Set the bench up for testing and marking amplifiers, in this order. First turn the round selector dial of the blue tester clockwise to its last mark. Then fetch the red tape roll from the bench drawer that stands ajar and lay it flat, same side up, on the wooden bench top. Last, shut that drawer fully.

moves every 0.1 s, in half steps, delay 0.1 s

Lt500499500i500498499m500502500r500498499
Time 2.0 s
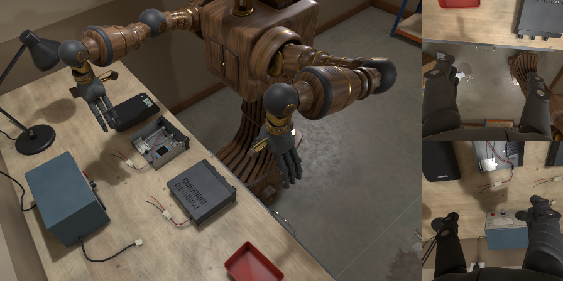C549 R389678442500600500559500419126t500425645i523574647m500574647r477574647e433641513 L525678381500600500441500581126t500576645i523426647m500426647r477426647e597641423

Lt500503497i500486493m500503500r500486493
Lt500490503i500485492m500516504r500485492
Lt500485505i500485492m500516504r500485492
Lt500483506i500486491m500516504r500486491
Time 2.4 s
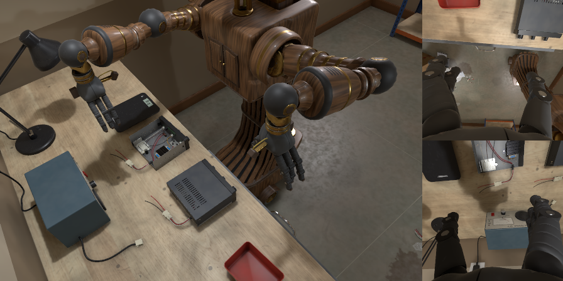C549 R389678442500600500559500419126t500425645i523574647m500574647r477574647e433641513 L525678381500600500441500581113t500569647i523412639m500438650r477412639e597641423

Lt500487503i500487490m500515502r500487490
Lt500492502i500489491m500511501r500489491
Lt500494501m500509500
Lt500494500m500507499
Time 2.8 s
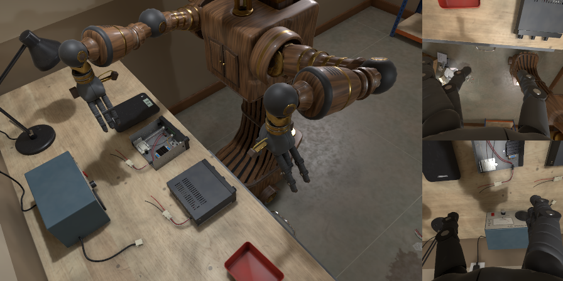C549 R389678442500600500559500419126t500425645i523574647m500574647r477574647e433641513 L525678381500600500441500581086t500557650i523398629m500453651r477398629e597641423

Lt500494500m500506499
Lt500493500m500505499
Lt500492499m500505499
Lt500491499m500505499
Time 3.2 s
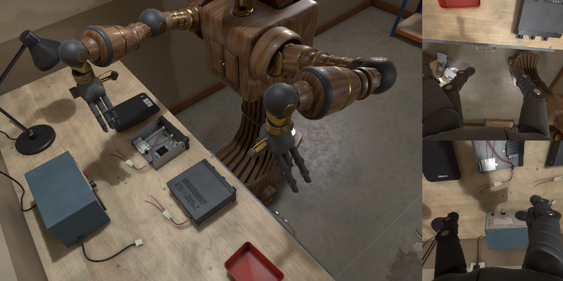C549 R389678442500600500559500419126t500425645i523574647m500574647r477574647e433641513 L525678381500600500441500581072t500550650i523397628m500460650r477397628e597641423

Lt500491498m500505498
R500496500e501498502 L500496500t500491498m500504498
R500488500e500488500 L500488500t500490497m500504498e500488500
R501478502e500478500 L501478502t500490497m500504498e500480500
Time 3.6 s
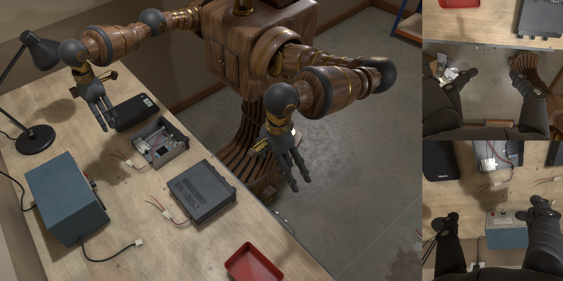C549 R389677442500600500559500419126t500425645i523574647m500574647r477574647e433639513 L525677381500600500441500581055t500539648i523397628m500466648r477397628e597640423

R501466502e500468500 L501468502t500492497e500470500
R501456502e497468499 L501456502e501456502
R500448500e494478496 L500448500e497444505
R500450500e494476496 L500448500e497444505
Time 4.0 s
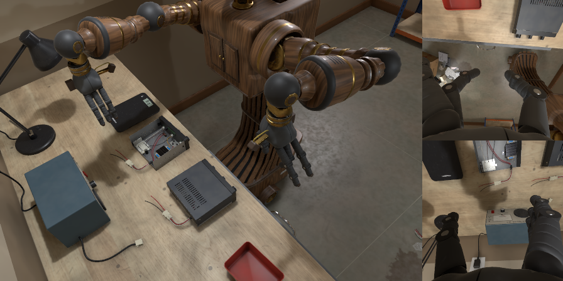C549 R389668442500600500559500419126t500425645i523574647m500574647r477574647e432633513 L525668381500600500441500581044t500531645i523397628m500469646r477397628e597631423

R500452500e497464499 L500452500e499450503
R500452500e500458500 L501452502e501454502
R500454500e500454500 L501454502e500456500
R500456500e501452502 L501456502e500458500
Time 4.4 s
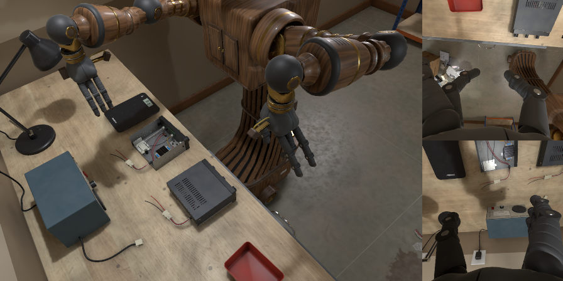C549 R389658442500600500559500419126t500425645i523574647m500574647r477574647e432625512 L525658382500600500441500581044t500531645i523397628m500469646r477397628e596620424

R500454500e500456500 L500454500e500454500
R500454500e500456500 L500454500e501454502
R500456500e500454500 L500456500e500456500
R500454500e500456500 L501454502e500456500
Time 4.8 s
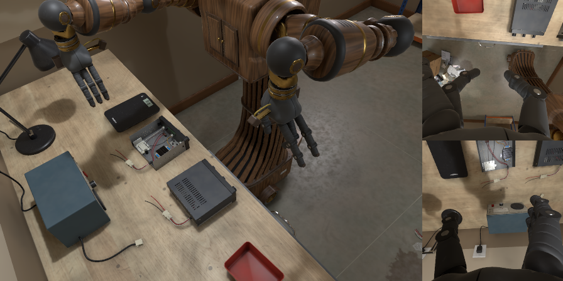C549 R389648442500600500559500419126t500425645i523574647m500574647r477574647e432614512 L525648381500600500441500581044t500531645i523397628m500469646r477397628e596610424

R500452500e500456500 L501452502e501452502
R500452500e500456500 L500452500e501454502
R500456500e501454502 L500456500e500458500
R500456500e500454500 L500456500e500456500
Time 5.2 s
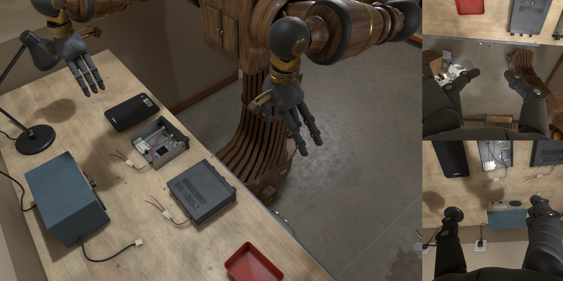C549 R389638442500600500559500419126t500425645i523574647m500574647r477574647e432605512 L525638381500600500441500581044t500531645i523397628m500469646r477397628e596600424

R500454500e501452502 L500456500e500458500
R500458500e503448501 L501458502e501462497
R501466502e508432506 L501466502e502476493
R501476502e506448504 L501476502e503484495
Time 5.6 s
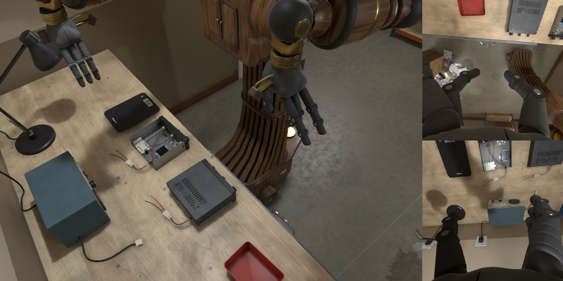C549 R389629442500600500559500419126t500425645i523574647m500574647r477574647e432592513 L524629382500600500441500581044t500531645i523397628m500469646r477397628e597592423

R502486499e503480501 L502488499e499490498
hold
hold
hold
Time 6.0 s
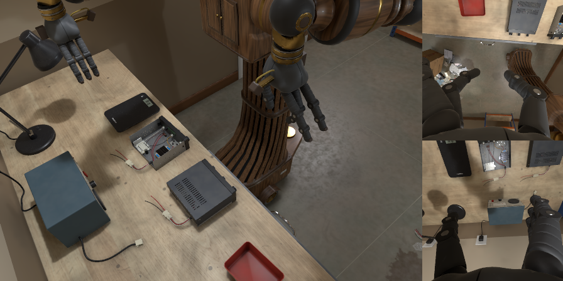C549 R389628442500600500559500419126t500425645i523574647m500574647r477574647e433590513 L525628381500600500441500581044t500531645i523397628m500469646r477397628e597591423

L501498502
hold
R501498502 L501498502
L496502501501500502500
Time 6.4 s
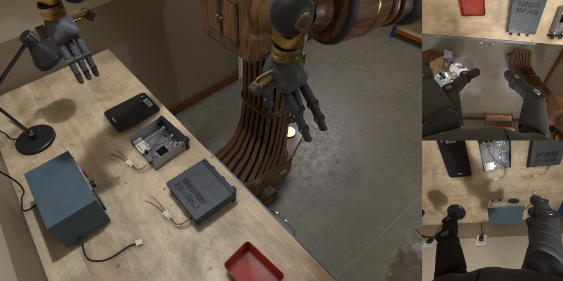C549 R389628442500600500559500419126t500425645i523574647m500574647r477574647e433590513 L525628382500600500441500581044t500531645i523397628m500469646r477397628e597591423

L492506503503500503500
L486510502504500507500
L480514504506500511500
L475518506508502512500
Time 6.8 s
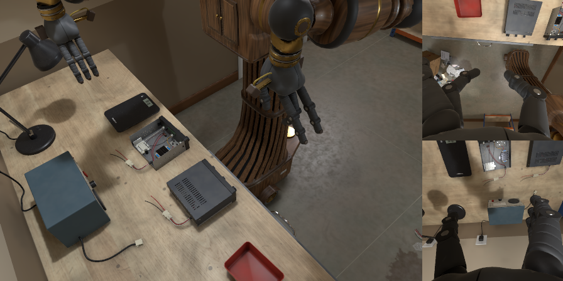C549 R389628442500600500559500419126t500425645i523574647m500574647r477574647e433590513 L521630382495600503441495581044t500531645i523397628m500469646r477397628e597593421

L469522508509502516500
L463524510512500517500
L458528512515500520500
L451528512516498522500
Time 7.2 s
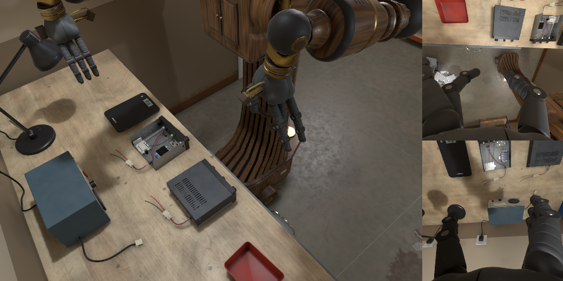C549 R389628442500600500559500419126t500425645i523574647m500574647r477574647e433590513 L513636384483598513443480580044t500531645i523397628m500469646r477397628e596599419

L446530516517498526500
L445528518520496527500
L439526520523496530500
L437524521525494532500
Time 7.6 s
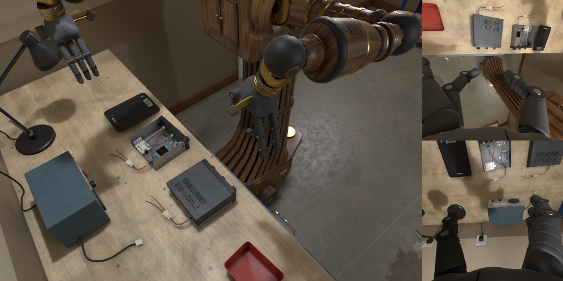C549 R389628442500600500559500419126t500425645i523574647m500574647r477574647e433590513 L501642389463589526448457574044t500531645i523397628m500469646r477397628e594608416

L434522524528492533500
L432520525530490534500e490568489
L432516523532488534500e487560492
L431510521535486535500e486566496
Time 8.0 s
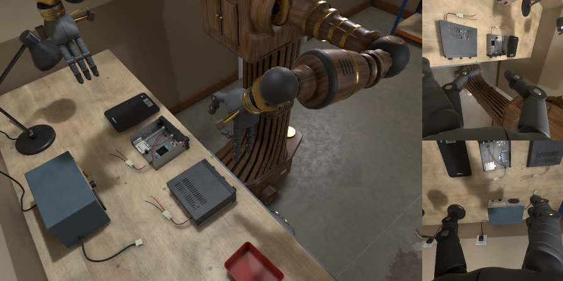C549 R389628442500600500559500419126t500425645i523574647m500574647r477574647e432590513 L486646394441570541457430557044t500531645i523397628m500469646r477397628e592623413

L432506518537484536500
L435504513541482535500
L437502508543480534500
L439500501545478534500
